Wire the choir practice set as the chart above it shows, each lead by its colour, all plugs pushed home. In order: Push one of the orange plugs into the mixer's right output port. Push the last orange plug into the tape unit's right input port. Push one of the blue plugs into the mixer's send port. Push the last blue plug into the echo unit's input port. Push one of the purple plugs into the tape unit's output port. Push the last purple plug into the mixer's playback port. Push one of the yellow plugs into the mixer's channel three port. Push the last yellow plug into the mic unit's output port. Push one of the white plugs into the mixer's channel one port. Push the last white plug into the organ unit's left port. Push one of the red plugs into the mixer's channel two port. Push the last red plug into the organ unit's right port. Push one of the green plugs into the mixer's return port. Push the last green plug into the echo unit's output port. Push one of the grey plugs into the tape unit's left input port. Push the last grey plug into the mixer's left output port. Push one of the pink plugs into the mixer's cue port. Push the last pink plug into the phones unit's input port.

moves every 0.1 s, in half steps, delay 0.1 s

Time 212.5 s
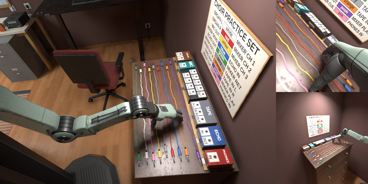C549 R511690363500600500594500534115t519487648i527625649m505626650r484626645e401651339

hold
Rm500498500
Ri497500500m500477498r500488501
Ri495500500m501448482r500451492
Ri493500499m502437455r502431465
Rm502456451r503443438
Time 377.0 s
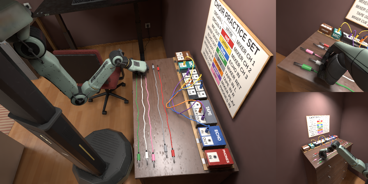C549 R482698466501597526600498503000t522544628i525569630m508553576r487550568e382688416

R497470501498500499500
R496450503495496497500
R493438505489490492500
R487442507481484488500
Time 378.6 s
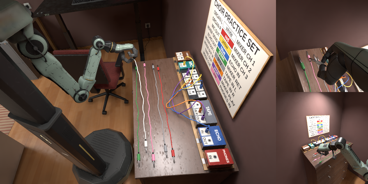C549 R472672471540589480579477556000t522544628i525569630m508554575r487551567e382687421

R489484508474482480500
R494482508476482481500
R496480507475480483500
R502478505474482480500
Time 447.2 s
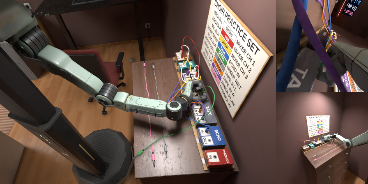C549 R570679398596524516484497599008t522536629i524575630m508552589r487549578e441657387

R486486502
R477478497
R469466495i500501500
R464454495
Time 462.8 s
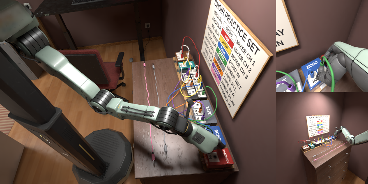C549 R558677331543583535563500422007t523537628i524575631m508552586r487549577e438653373

Rm500501502
Rr500500501
Rt499501500i500498500
Rt500505500i501495500
Rt500504500
Rt500503500i501495500
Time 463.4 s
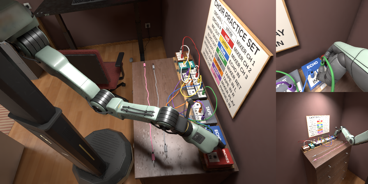C549 R558676331543583535563500422006t522538628i524573631m508553589r487549579e438653373

Rt500499500i500499500
Rt500505497i501493496m500500499r500500499
Rt502514493i503485492m500500496r500500496
Rt503520489i504480488
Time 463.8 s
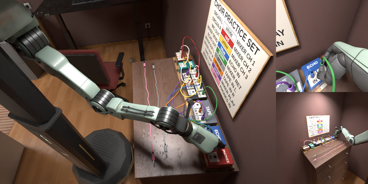C549 R558676331543583535563500422002t522540628i525570630m508553589r487549579e438653373

Rm500500496r500500496
Rt502520490m500500496r500500497
Ri504480488m500500496r500500497
Rt503520489m500500496r500501497
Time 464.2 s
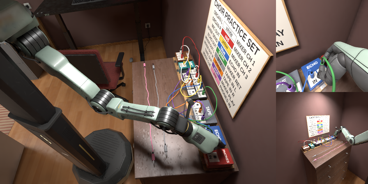C549 R558676330543583535563500422000t522542628i525569631m508553584r487549574e438653373

Rt503521489i504479487m500500496r500501497
hold
R497504501m500500497r500501497
R499508502
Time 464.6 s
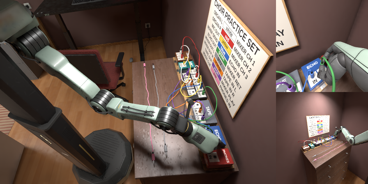C549 R558676331543583535563500422000t522542628i525569632m508553579r487550571e438653373

R500510500i503478486m500501498r500501498
R500510500
R499512502
R499516502
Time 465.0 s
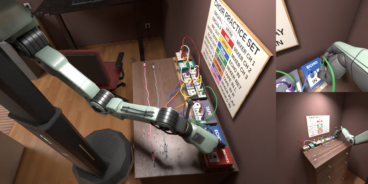C549 R558677330544583535563500422000t522543628i525570632m508554576r487551568e438653373

R499518502
R499516502
R499518502
R499522502
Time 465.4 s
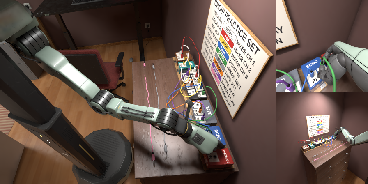C549 R558679331544583535563500422000t522543628i525570632m508554576r487551568e438653373

R499526502
R499528502
R501530503
R501532503
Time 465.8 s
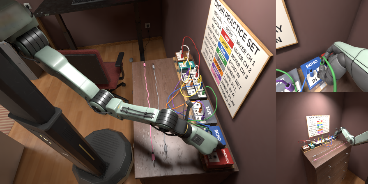C549 R558680330544583535563499422000t523542628i525570631m508554576r487551568e438653373

R500526504
R500524504
hold
hold
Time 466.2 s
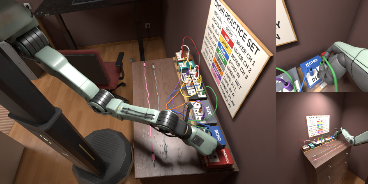C549 R558682330544583535563499422000t523542628i525570631m508554576r487551568e438654373

R501516503t502518490i503480488m500500501
R501510503t501509495i501490494m500499506r500499505
R500506504t500498499i499503498m500498509r500497508
R500502504t499494501i498507499m500500507r500499507
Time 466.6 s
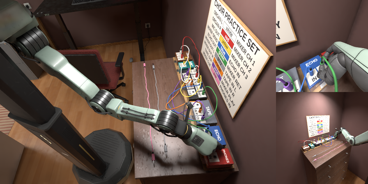C549 R558682330544583535563500422000t523542628i525569631m508553578r487551569e438654373

R499500502t500493501i499508500m500500504r500499507
R498496499m500500503
R496492498t500498500i500501500m500500505
R494490495
